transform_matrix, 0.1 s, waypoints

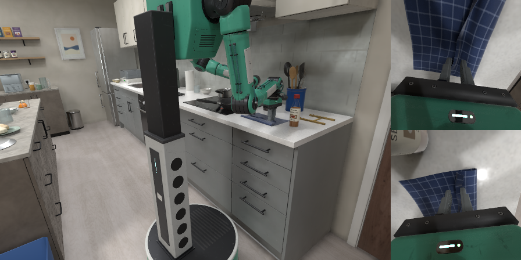R 510 -189 29, 0 0 -100, -99 16 0, 20. L 548 -27 28, 0 1 -100, -99 16 0, 20. Base. Camera -603 -831 414, 60 73 -34, 76 -65 -5
right matrix: -0.157 -0.988 0.003 0.510 -0.988 0.157 -0.001 -0.189 0.001 -0.003 -1.000 0.029; gripper: 0.020
left matrix: -0.164 -0.987 0.002 0.548 -0.986 0.164 0.009 -0.027 -0.009 0.000 -1.000 0.028; gripper: 0.020
base: 0.000 0.000 0.000

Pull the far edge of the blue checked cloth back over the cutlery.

right matrix: -0.159 -0.987 0.007 0.547 -0.987 0.159 -0.012 -0.195 0.011 -0.009 -1.000 0.033
left matrix: -0.161 -0.987 0.002 0.595 -0.987 0.161 0.007 -0.034 -0.008 -0.001 -1.000 0.040
